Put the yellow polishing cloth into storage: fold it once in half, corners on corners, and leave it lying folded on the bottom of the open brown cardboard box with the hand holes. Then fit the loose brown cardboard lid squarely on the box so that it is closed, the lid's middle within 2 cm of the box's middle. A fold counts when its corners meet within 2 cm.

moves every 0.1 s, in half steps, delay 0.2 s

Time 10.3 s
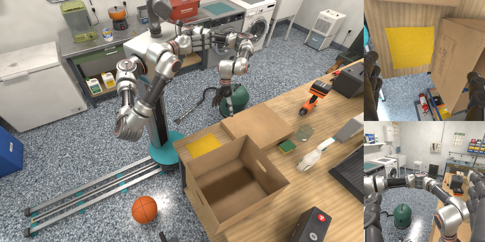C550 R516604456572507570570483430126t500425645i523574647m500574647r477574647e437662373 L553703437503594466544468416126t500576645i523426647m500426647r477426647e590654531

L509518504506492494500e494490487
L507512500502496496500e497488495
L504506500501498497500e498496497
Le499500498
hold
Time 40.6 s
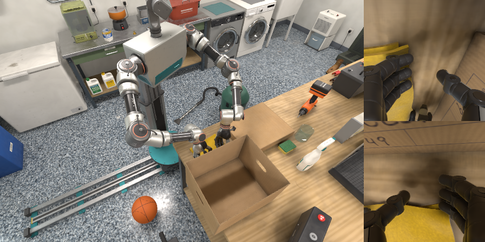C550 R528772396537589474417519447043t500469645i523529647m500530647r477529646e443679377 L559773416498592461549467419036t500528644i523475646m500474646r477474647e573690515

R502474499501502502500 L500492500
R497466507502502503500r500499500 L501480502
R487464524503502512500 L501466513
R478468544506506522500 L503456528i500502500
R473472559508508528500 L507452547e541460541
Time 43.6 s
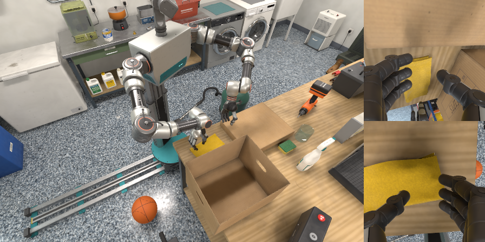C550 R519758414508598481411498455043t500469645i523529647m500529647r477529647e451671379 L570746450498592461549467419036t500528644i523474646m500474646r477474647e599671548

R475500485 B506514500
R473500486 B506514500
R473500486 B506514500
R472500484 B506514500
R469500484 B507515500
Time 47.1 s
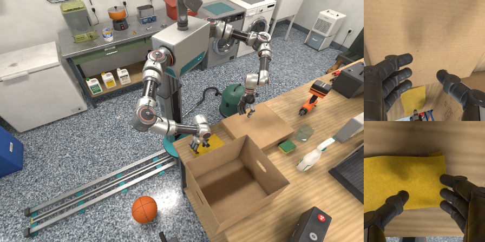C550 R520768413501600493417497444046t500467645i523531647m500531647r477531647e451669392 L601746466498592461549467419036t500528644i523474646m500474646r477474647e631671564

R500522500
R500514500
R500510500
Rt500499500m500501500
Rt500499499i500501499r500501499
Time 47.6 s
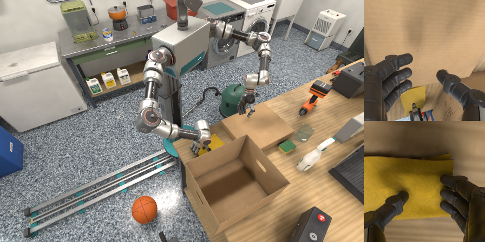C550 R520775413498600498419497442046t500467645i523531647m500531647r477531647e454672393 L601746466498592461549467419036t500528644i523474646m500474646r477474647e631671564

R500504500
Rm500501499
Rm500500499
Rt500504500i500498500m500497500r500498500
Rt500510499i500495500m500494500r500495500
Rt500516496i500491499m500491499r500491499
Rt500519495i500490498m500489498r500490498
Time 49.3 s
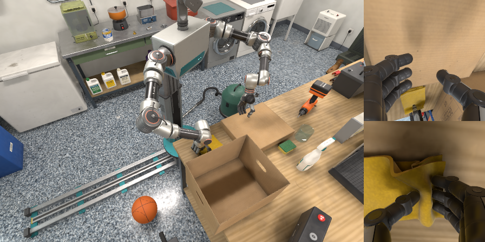C550 R521775413498600497419497442015t500485643i523518645m500518646r477518645e455673393 L601746466498592461549467419036t500528644i523474646m500474646r477474647e631671564

R501502502t500521489i500488496m500486495r500488496
R501502502t500520489i500489496m500485495r500488496
Rt500519489i500491497m500484495r500490497
R503502501t500520488i500492497m500482494r500491497
Rt500520488i500492498m500481494r500491497
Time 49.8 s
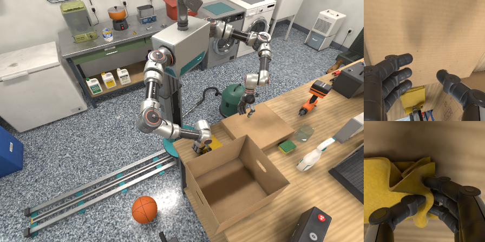C550 R522775413498600497419497442004t500493640i523507642m500516645r477507643e455673393 L601746466498592461549467419036t500528644i523474646m500474646r477474647e631671564

Rt500521488
Rt500521487i500492497m500480493
R501502502r500491496
Rt500522487m500479493
R503502501
Rt500522486i500492496r500491496
Rm500478492
R501498502t500522486r500490496
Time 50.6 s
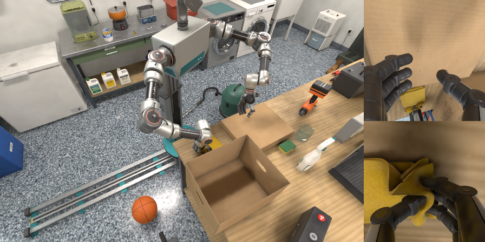C550 R522775414498600497419497442004t500494641i523505643m500516646r477506643e456673393 L601746466498592461549467419036t500528644i523474646m500474646r477474647e631671564

R504484502501498497500
R507472503500498496500i500491497
R505470504500500496500
R503474505500500496500t500523485
R502484503i500492496m500477491
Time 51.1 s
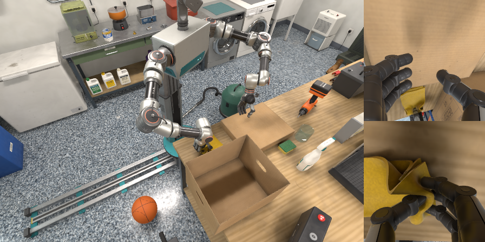C550 R523771414500600497419499441004t500494641i523503643m500516647r477504643e455672392 L601746466498592461549467419036t500528644i523474646m500474646r477474647e631671564

hold
hold
hold
hold
hold
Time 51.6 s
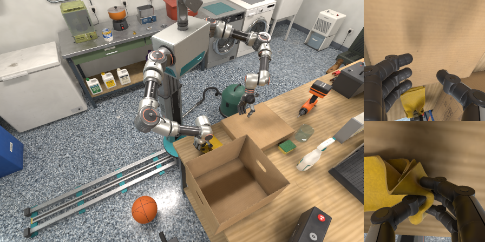C550 R523768415502600497419500441004t500494641i523503643m500516647r477504643e453670392 L601746466498592461549467419036t500528644i523474646m500474646r477474647e631671564

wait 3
R504490502e503490498
R509476506499500498500
R514460512495500496500
R521446515495500496500
R521440515493500497500
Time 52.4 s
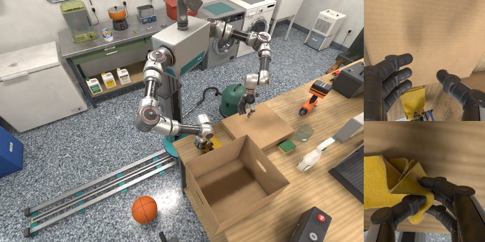C550 R525764416503600496419500441004t500494641i523503643m500516647r477504643e454669392 L601746466498592461549467419036t500528644i523474646m500474646r477474647e631671564

R517434513492498495500
R510428505491494496500
R504424500487492498500e498462497
R500420496487492498500e495460499
R496416493487492498500e488458500
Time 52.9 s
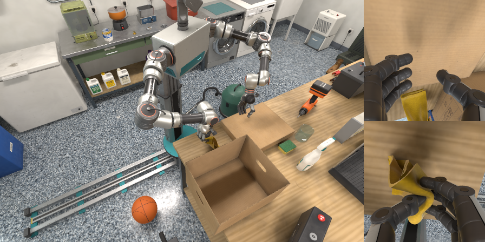C550 R529746418507599488421498439004t500494641i523503643m500516647r477503643e454662391 L601746466498592461549467419036t500528644i523474646m500474646r477474647e631671564

R494414490487492501500e487464501
R493412488487492501500e485464502 Le500500500
R492412486488492500500
R493418485489494502500
R495436489492496502500r500492496
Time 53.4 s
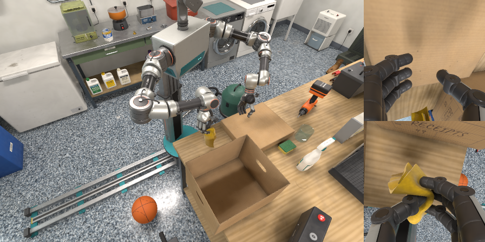C550 R528722416510597476426491434003t500495641i523503643m500516647r477503643e451651391 L601746466498592461549467419036t500528644i523474646m500474646r477474647e631671564

R496458493494496501500
R498480497
hold
hold
hold
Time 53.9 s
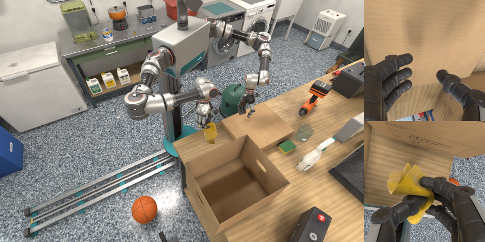C550 R526709413510595471428487432003t500495641i523503643m500516647r477503643e448646392 L601746466498592461549467419036t500528644i523474646m500474646r477474647e631671564

hold
hold
hold
hold
hold
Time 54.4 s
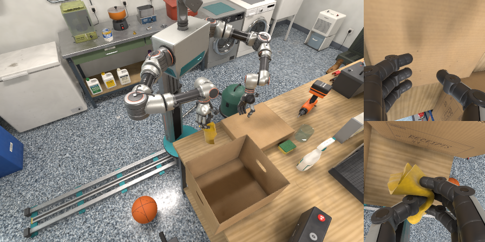C550 R526709413509595471428486432003t500495641i523503643m500516647r477503643e448646392 L601746466498592461549467419036t500528644i523474646m500474646r477474647e631671564

hold
hold
hold
R506478499500502496500 L508496502499506498500t500504500i500496500m500496500r500496500
R511452495499506494500 L516492504499512494500m500497500
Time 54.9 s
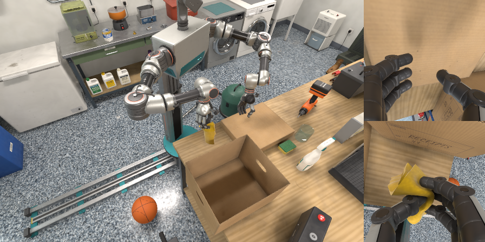C550 R526709413509595471428486432003t500495641i523503643m500516647r477503643e448646392 L601746466498592461549467419036t500528644i523474646m500474646r477474647e631671564

R519424493499510491500 L529486508498520489500t500509500i500491500m500492500r500491500
R524402490498514489500e508460505 L538484509496526486500t500503500i500497500m500497500r500497500
R526392489498514489500e510456505 L541482510495530484500t500507500i500493500m500493500r500494500
R529392487497514488500e513458506 L544480511495530484500t500503500i500497500m500497500r500497500
R536402478499512487500e519462507 L543480509496530486500t500508500i500492500m500492500r500492500
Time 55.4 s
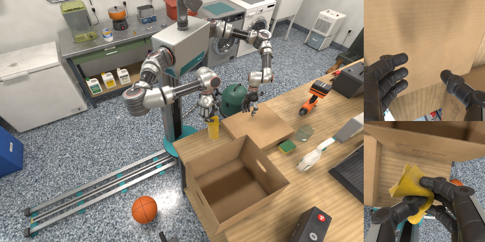C550 R531690411514594469421492439003t500495641i523502643m500516647r477503643e448640392 L608743468499591459531462413048t500534644i523468646m500468646r477467647e632669567

R545414466500508488500e520466506 L541484510496530486500t500503500i500498500m500498500r500497500
R556428450498502489500 L540488508495530484500t500507500i500494500m500493500r500493500
R566440436498498489500 L543490509495528484500t500511500i500490500m500490500r500490500
R571454431498496489500 L543490509496528486500t500516500i500485500m500485500r500485500
R568468428499496491500 L543490509496530486500t500517500i500484500m500484500r500484500
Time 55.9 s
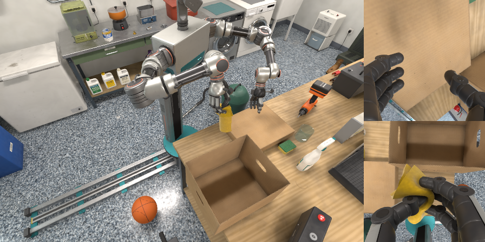C550 R544665402522592467417500445003t500495641i523502643m500516647r477503643e454630394 L619738470500590456499456410064t500541644i523460646m500460646r477459647e633666575

R567486422 L543492509495530484500r500489500
R565504418500500496500 L543494509495530484500t500507500
R563516422502498496500 L543498509495530484500
R559524427 L541502510496530486500
R544546445502500499500 L541504510496528486500
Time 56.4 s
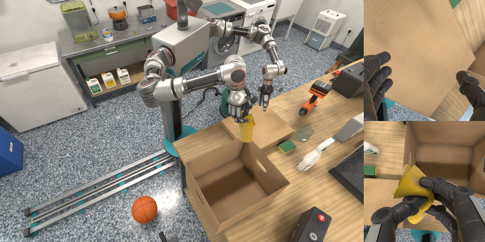C550 R562660381527591469418505443003t500495641i523502643m500516647r477503643e466629394 L631736473499588452467455417099t500559645i523443647m500442647r477442647e634666581

R529570466503500501500e520524497 L543504509495528484500
R518586480504500502500 L541504510495530484500
R512594486505500501500 L541506510495530484500
R510598489505500501500 L543508509495530484500
R510598489505500504500 L543512509495530484500
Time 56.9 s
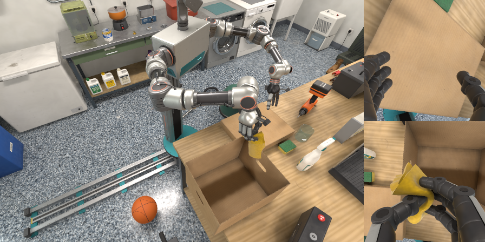C550 R572677370525593474418506443003t500495641i523502643m500516647r477503643e475635394 L643737476497586450439459433100t500559645i523442647m500442646r477442647e634669585

R512596493505500504500 L543514509495530484500
R512592497507500503500 L541516510496528486500
R508588502506500506500 L541514510495528484500
R508586505504500507500 L538514509495528484500
R508584505506502506500 L530510507495522489500
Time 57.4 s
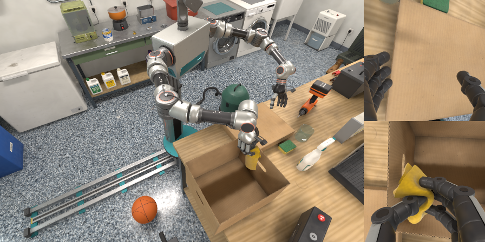C550 R575704368521596479418506443003t500495641i523502643m500516647r477503643e480647393 L655740478494585447417467455100t500559645i523442647m500442646r477442647e632675586

R507584503506502506500 L522508505498514492500
R499580498503500505500 L511504503500508496500
R490572492501500506500
R480564486502502508500
R471558483502502508500
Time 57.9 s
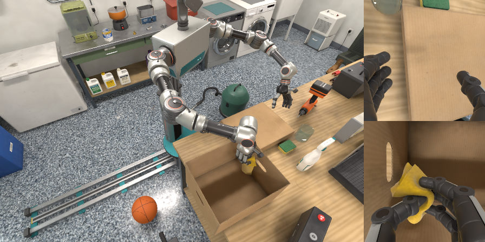C550 R576727368514598483417503444003t500495641i523502643m500516647r477503643e486658395 L661743480492584446409472470100t500559645i523442647m500442646r477442647e632678585

R466552479500502507500 L500500500
R464548475501502509500
R463546473501502509500r500491496
R463544473499500510500
R463542473498500513500
